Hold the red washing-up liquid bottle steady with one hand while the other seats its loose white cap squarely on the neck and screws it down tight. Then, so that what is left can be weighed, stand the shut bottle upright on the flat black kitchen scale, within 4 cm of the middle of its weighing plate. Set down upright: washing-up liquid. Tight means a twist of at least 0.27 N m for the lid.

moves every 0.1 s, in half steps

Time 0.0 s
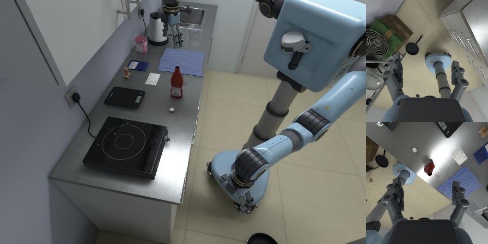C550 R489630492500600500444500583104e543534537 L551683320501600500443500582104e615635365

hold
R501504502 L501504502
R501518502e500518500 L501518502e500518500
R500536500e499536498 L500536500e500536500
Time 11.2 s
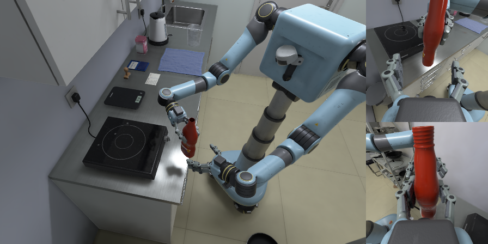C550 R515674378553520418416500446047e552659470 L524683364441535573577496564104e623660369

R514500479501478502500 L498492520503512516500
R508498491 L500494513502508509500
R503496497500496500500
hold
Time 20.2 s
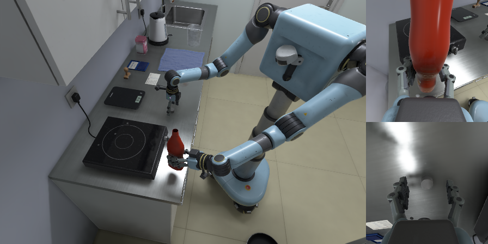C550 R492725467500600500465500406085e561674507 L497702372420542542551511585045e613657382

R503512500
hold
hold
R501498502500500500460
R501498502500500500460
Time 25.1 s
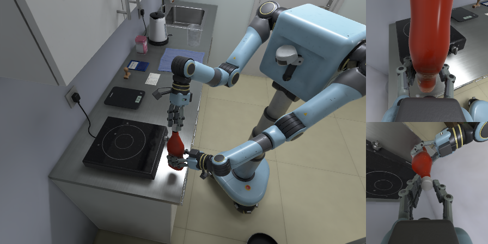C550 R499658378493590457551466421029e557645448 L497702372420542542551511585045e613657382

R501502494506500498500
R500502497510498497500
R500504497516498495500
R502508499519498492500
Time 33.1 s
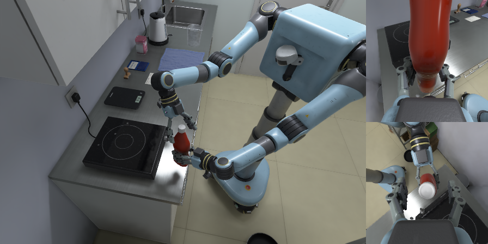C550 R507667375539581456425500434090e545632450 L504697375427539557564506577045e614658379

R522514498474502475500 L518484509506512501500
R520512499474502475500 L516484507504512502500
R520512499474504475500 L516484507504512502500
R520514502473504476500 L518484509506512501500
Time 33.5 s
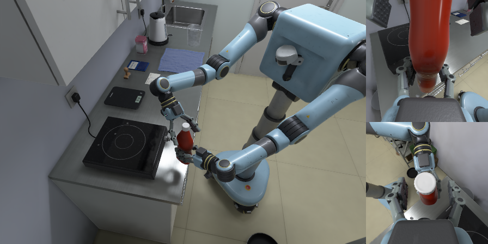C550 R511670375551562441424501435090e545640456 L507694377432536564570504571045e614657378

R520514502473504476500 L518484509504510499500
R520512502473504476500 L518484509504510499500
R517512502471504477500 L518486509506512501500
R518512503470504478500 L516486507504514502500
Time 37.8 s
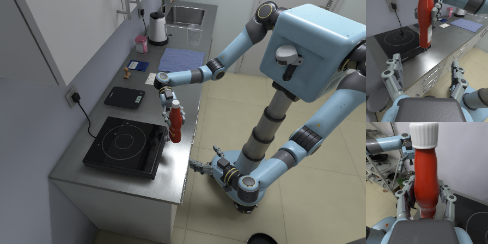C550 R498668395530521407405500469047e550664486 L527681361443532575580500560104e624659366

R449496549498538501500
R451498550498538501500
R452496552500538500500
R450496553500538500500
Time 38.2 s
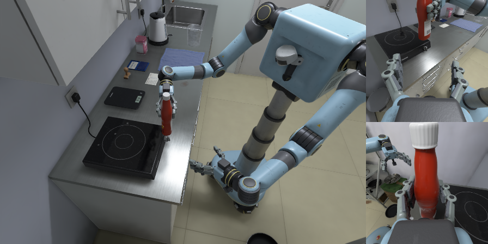C550 R487668405503521402400500497047e554669500 L527681361443532576580500560104e624659365

R450496556498538501500
R450498556497538500500
R448500557497538500500
R448500560498538501500
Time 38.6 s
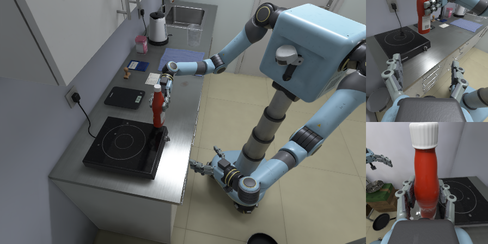C550 R475668417476520405403500525047e557671511 L527681361443532576580500560104e624659365

R448502563500540500500
R446502564500540500500
R445504565500538500500
R443506566500538500500
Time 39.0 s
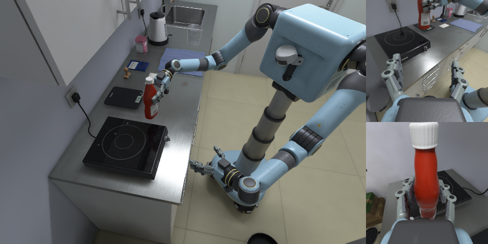C550 R464669431450520416414500551047e560671520 L527681361443532576580500560104e624659365

R441508571500540500500
R441508573500540500500
R439510575500540500500
R438514579501540502500
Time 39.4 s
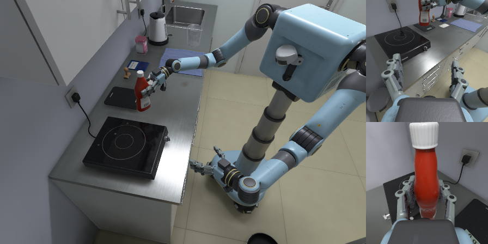C550 R451671446429521433432501573047e560670525 L527681361443532576580500560104e624659365

R436516580501540502500
R434518581500538500500
R434520584500540500500
R434522584500540500500
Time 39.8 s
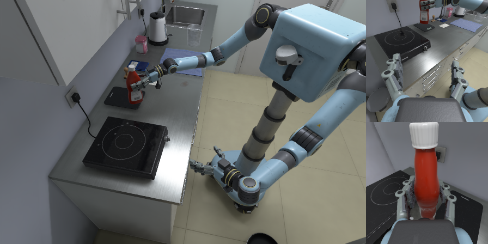C550 R438676463413520455454500589047e558669526 L527681361443532576580500560104e624659365

R437522581500540500500
R439524580502540499500
R443524579502540499500
R446524577499540498500
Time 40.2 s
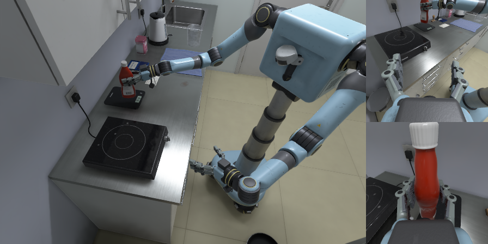C550 R424681480404520481481500598047e554667522 L527681361443532575580500560104e624659365

R449528567499536498500
R452534552502530499500
R460536533502520499500
R469534515
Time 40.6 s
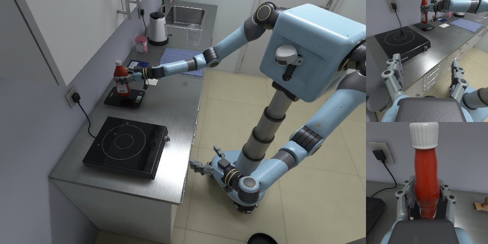C550 R414688492402520501501501600047e546663512 L527681361443532575580500560104e624659365

R480524504
hold
hold
hold
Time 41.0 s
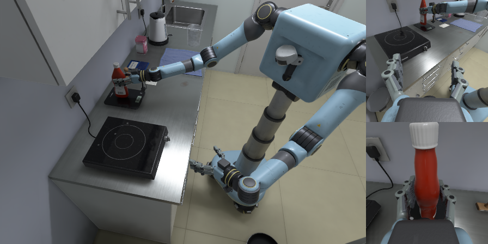C550 R411691492402521502502501600047e543660508 L527681361443532576580500560104e624659365

R501498502
hold
hold
L503500500
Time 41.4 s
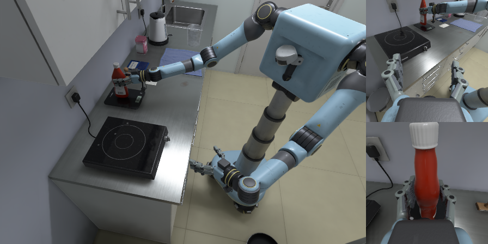C550 R411691492402521502502500600047e543660508 L527681361443532576580500560104e624659365

hold
hold
hold
R503508500
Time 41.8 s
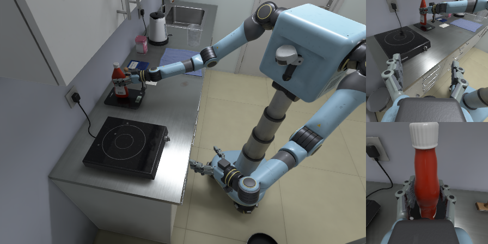C550 R411691492402521502502500600047e543660508 L527681361443532576580500560104e624659365

R503518500
R502522499
R500518500
hold
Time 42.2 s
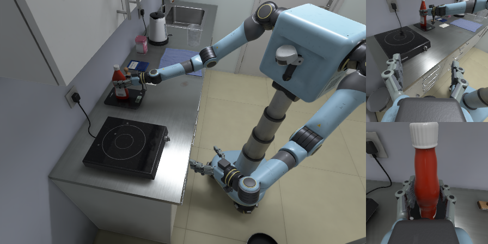C550 R411695492402520502502500600047e542659506 L527681361443532576580500560104e624659365

hold
R503510500
hold
hold
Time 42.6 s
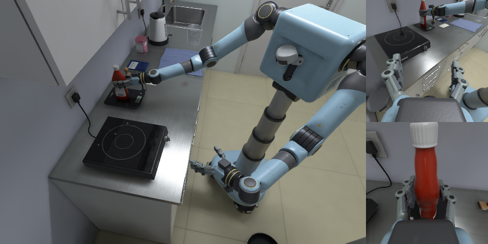C550 R411695492402520502503500600047e541658505 L528681361443532576580500560104e624659365

R506510501499500498540
R506510501499500498540
R506510501499500498540
R503500500500500500540
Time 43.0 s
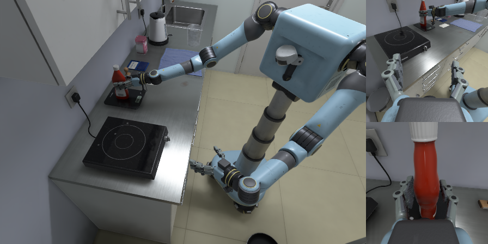C550 R411696492402521502502500600065e542659506 L527682361443532576580500560104e624659365

R503500500500500500539
hold
hold
hold
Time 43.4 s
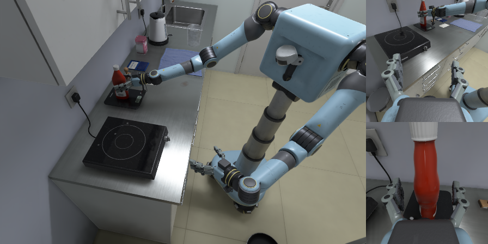C550 R412696492402521502502500600104e542659506 L527681361443532576580500560104e624659365

R503496500
R517492502
R535486502
R552482501
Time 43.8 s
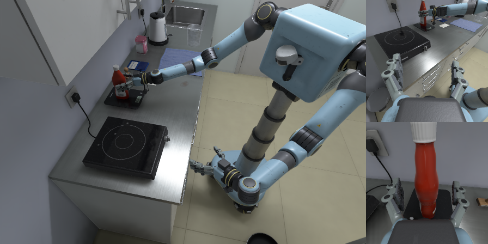C550 R415695492402521502502500600104e546663510 L527682361443532576580500560104e624659365

R564478500
R577474500
R582472500
R580472500
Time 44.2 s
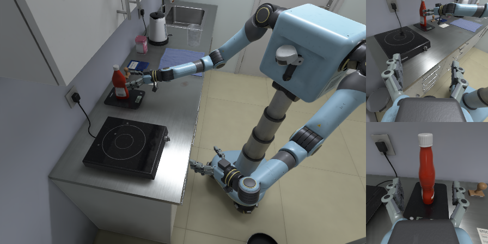C550 R430690492402522502502500600104e559671522 L527681361443532576580500560104e624659365

R572474501500502503500
R561478499
R548482499
R526488500
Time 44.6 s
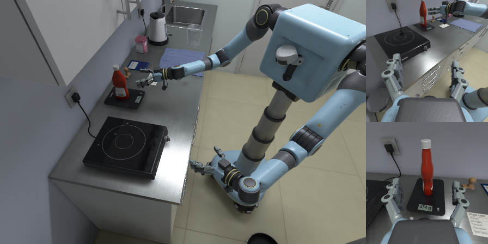C550 R444686491402521502503500600104e568673531 L527681361443532576580500560104e624659365

hold
R498498501
hold
hold
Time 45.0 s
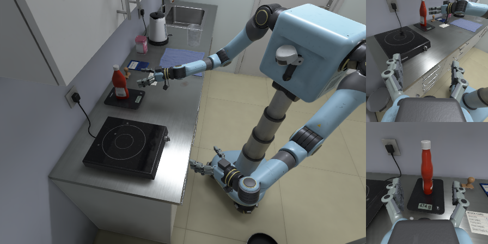C550 R444686491402521503503500600104e569673531 L527681361443532576580500560104e624659365

hold
hold
hold
hold
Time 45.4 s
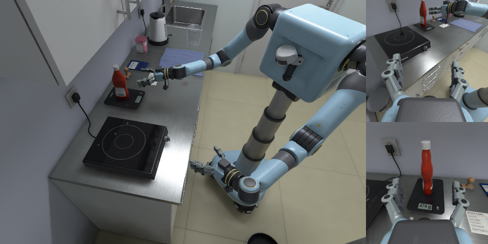C550 R445686491402521503503500600104e569673531 L527681361443532576580500560104e624659365

hold
hold
hold
hold
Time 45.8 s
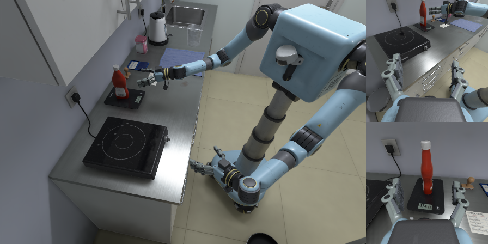C550 R445686491402521503503500600104e569673531 L527681361443532576580500560104e624659365

done
